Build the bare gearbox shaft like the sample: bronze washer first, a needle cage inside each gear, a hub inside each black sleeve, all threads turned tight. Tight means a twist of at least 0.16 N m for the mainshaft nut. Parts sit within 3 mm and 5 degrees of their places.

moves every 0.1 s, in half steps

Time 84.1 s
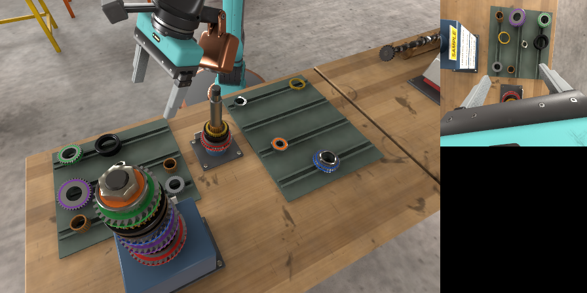C555 R467581332461591484434485574093

R384566438510488504500
R387572441510490504500
R390578444510490504500
R391584445510490504500
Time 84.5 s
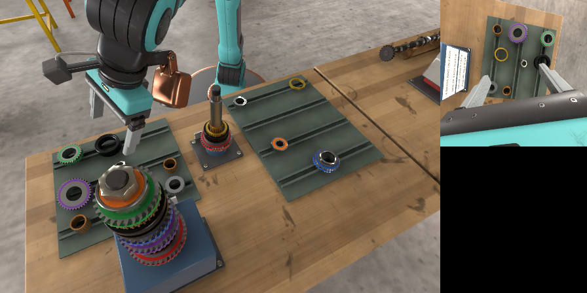C555 R450592322461591487430480569093

R394588448510490504500
R395588449508490503500
R398592452507492504500
R401594455507492504500
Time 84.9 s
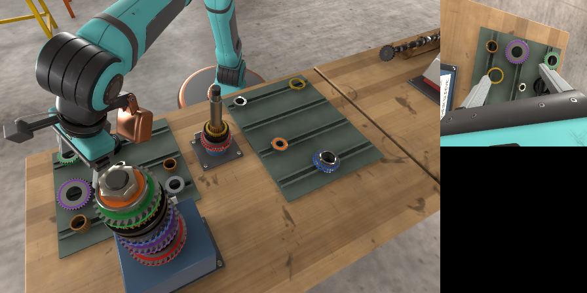C555 R428610312460591490427474563093

R415590463
R429580472503496503500
R455556486
R475534494
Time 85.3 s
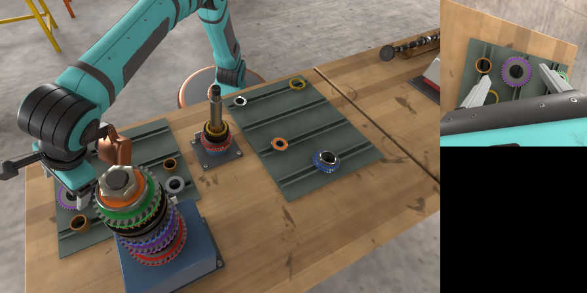C555 R417624307459591491425472560093

hold
R497504503
hold
hold
hold
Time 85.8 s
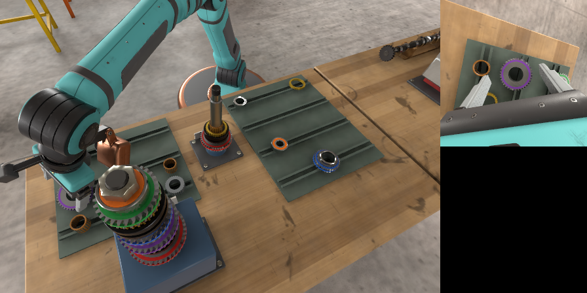C555 R416625307458591491426472561093

R500514508
R497534514499498501500
R494550520
R493552518
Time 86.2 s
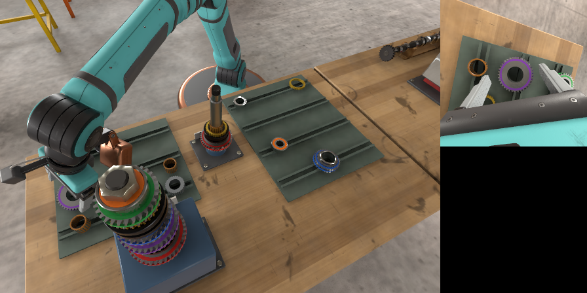C555 R415629308458590490425472560093

R494542514
R497528511
R499512507
hold
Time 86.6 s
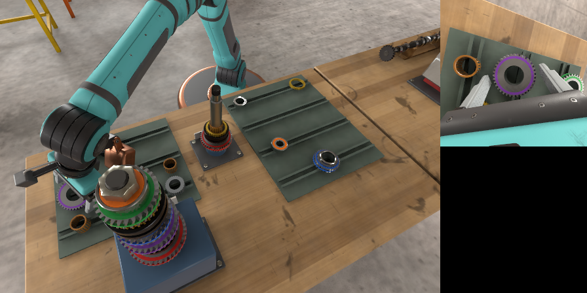C555 R414637310458590490425472560093

hold
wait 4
R500494503
hold
hold
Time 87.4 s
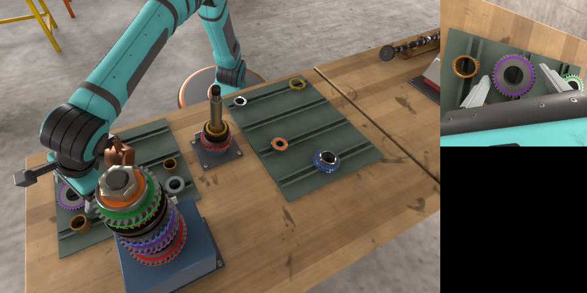C555 R414637310458590490425472560093

hold
R501496501500500500492
hold
R503496503500500500492
hold
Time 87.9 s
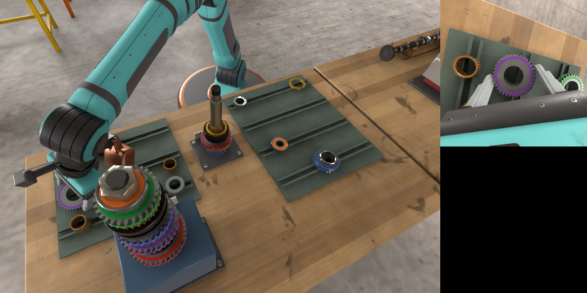C555 R414637310458590490425472560079

R501496504500500500492
hold
R501494501
R504472501
